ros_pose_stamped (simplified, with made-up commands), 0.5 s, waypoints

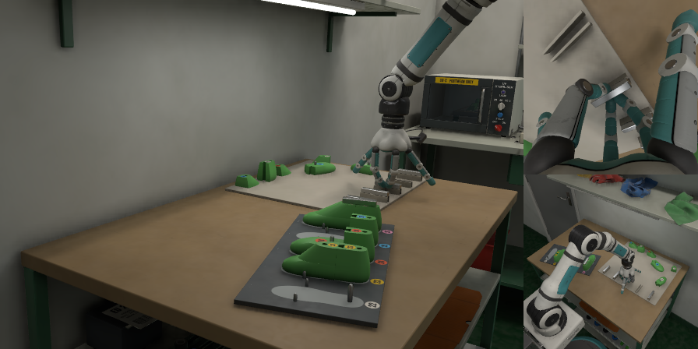R 603 -63 38, 0 -1 -100, 0 100 -1, 11, tips 0 -15 146, 108 -35 134, 7 11 146, -7 11 146, -108 -35 133. Base. Camera 135 1314 385, 52 -82 -23, -84 -54 3
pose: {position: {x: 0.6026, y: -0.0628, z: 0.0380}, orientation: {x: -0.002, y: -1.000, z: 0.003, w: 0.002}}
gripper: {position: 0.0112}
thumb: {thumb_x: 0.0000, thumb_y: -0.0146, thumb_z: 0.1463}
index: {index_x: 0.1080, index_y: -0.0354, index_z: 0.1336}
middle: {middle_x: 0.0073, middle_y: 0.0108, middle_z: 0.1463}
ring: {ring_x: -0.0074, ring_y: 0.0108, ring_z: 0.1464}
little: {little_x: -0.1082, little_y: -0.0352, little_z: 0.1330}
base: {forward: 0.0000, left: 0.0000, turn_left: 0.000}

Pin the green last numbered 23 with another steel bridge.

pose: {position: {x: 0.6023, y: -0.0619, z: 0.0571}, orientation: {x: -0.002, y: -1.000, z: 0.003, w: 0.002}}
gripper: {position: 0.0000}
thumb: {thumb_x: 0.0000, thumb_y: -0.0037, thumb_z: 0.1402}
index: {index_x: 0.0993, index_y: -0.0319, index_z: 0.1406}
middle: {middle_x: 0.0028, middle_y: 0.0026, middle_z: 0.1412}
ring: {ring_x: -0.0020, ring_y: 0.0026, ring_z: 0.1412}
little: {little_x: -0.0976, little_y: -0.0316, little_z: 0.1409}
base: {forward: -0.0001, left: -0.0001, turn_left: 0.000}
